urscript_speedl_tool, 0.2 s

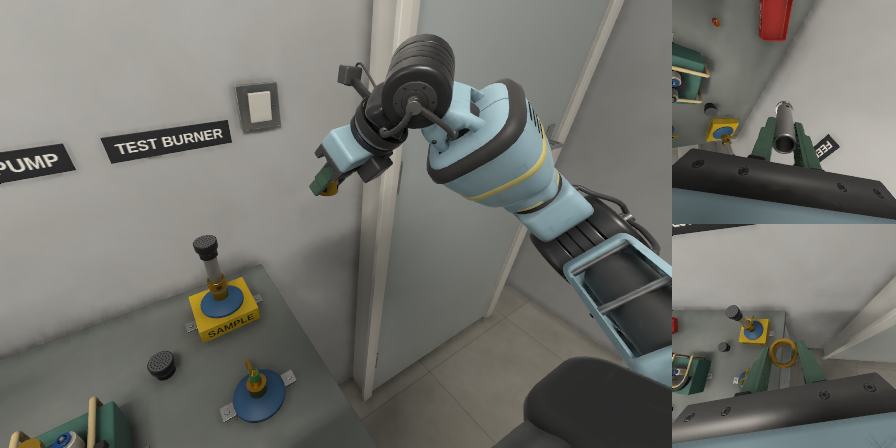R -13 212 438, -47 76 44, 68 0 73, 35. L -508 212 159, -24 72 65, -67 -61 42, 24. Base. Camera 537, 0 55 83, 100 0 0

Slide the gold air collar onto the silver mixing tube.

speedl(in_tool([0.000, 0.000, 0.000, 0.00, 0.00, 0.00]), a=5) # right
rq_move(184) # right
speedl(in_tool([-0.029, 0.004, -0.044, 0.10, -0.10, 0.36]), a=5) # left
rq_move(255) # left
set_base([0.000, 0.000, 0.00])
